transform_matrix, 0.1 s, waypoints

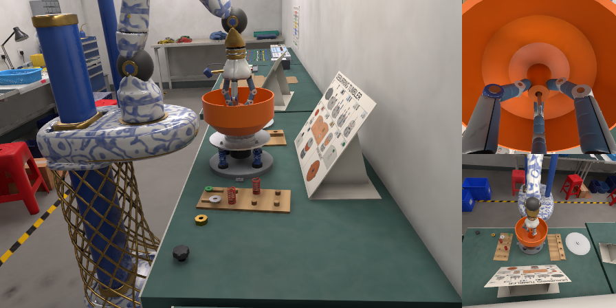R 376 -17 205, -1 0 -100, 13 99 0, 30, tips 0 -23 146, 19 11 145, -20 11 146. Base. Camera 449 -1066 506, -9 91 -40, 100 7 -6
matrix: -0.992 0.128 -0.006 0.376 0.128 0.992 0.005 -0.017 0.006 0.004 -1.000 0.205; gripper: 0.030; thumb: 0.000 -0.023 0.146; index: 0.019 0.011 0.145; middle: -0.020 0.011 0.146
base: 0.000 0.000 0.000

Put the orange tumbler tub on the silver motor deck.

matrix: -0.992 0.128 -0.008 0.376 0.128 0.992 0.004 -0.017 0.008 0.003 -1.000 0.198; gripper: 0.015; thumb: 0.000 0.003 0.132; index: -0.009 -0.008 0.126; middle: 0.009 -0.008 0.124
